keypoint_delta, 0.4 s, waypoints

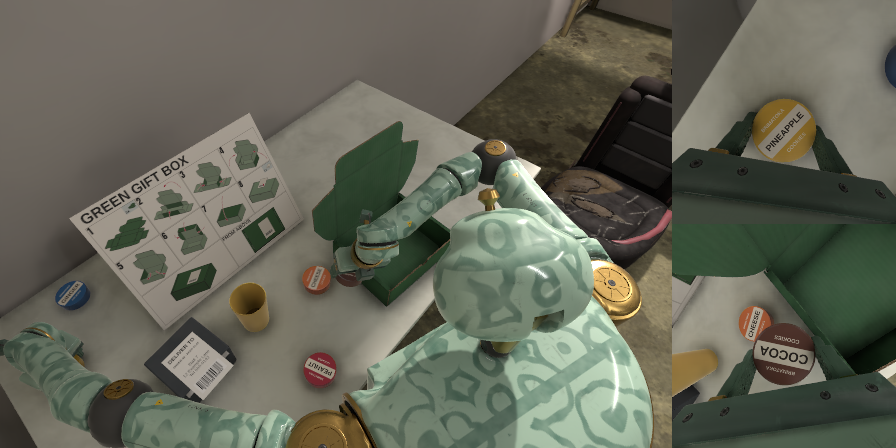R 23 823 505, -23 94 26, 95 17 26, 72. L -628 917 306, -31 94 12, 36 0 93, 72. Base. Camera 1835, -1 79 62, 100 1 0

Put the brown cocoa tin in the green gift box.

R588490619516505500496496501 L500500500497499490504499509
